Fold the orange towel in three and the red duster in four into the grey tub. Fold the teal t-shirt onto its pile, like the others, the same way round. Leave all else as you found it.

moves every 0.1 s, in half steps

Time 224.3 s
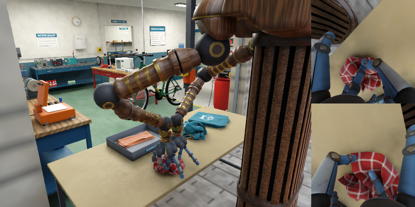C517 R528695554500600500446500416060t500460679i646500658m500539679r354500657e585565618 L510685518503600502427503432000t500505678i616500677m490496681r385500677e449557455

R502504499
R502504499
hold
hold
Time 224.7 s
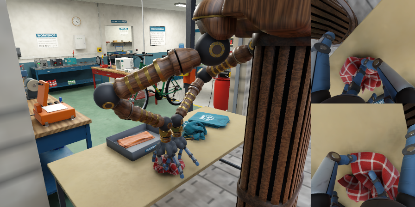C517 R528696554500600500446500416060t500460679i646500658m500539678r354500657e585566617 L510685518503600502427503432000t500505678i616500677m490496681r385500677e449557455

R502502499
hold
R504502500
hold
R503504501t500500501
Rm500501501
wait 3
Rt500505500m500496500
R504506500m500495500
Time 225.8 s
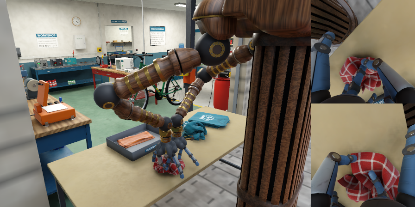C517 R528696554500600500446500416058t500462679i646500658m500539679r354500657e585566617 L510685518503600502427503432000t500505678i616500677m490496681r385500677e449557455

Rt500505500
R504506498t500504500m500496500
Rt500504500m500496500
hold
